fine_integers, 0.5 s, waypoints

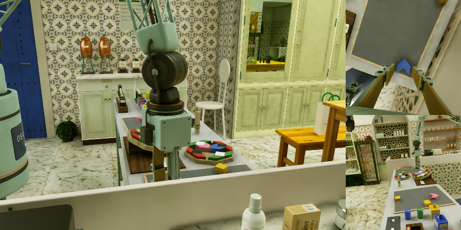R 586 -422 794, 0 0 -100, 23 -97 0, 64. Camera 449 -1046 1204, 23 93 -27, 97 -24 1
58638,-42197,79428,-31184,-3670,-1,6388

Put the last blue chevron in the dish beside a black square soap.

58626,-42189,79416,-31178,-3754,-6,2387
